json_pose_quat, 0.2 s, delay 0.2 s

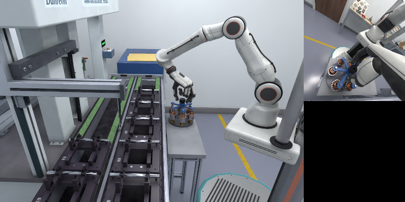R 508 49 944, 0 2 -100, -96 -29 -1, 46, tips 22 33 176, 34 100 178, 9 100 178, -14 57 94, -31 55 84. Base. Camera -21 1088 1494, 54 -72 -44, -80 -60 1
{"arm": {"position": [0.508, 0.049, 0.944], "rotation": [0.008, -0.804, 0.594, 0.005], "gripper": 0.046, "thumb": [0.022, 0.033, 0.176], "index": [0.034, 0.100, 0.178], "middle": [0.009, 0.100, 0.178], "ring": [-0.014, 0.057, 0.094], "little": [-0.031, 0.055, 0.084]}, "base": [0.000, 0.000, 0.000]}

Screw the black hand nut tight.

{"arm": {"position": [0.509, 0.051, 0.945], "rotation": [0.002, -0.908, 0.418, -0.001], "gripper": 0.015, "thumb": [0.022, 0.042, 0.175], "index": [0.033, 0.090, 0.177], "middle": [0.009, 0.091, 0.178], "little": [-0.030, 0.055, 0.084]}}
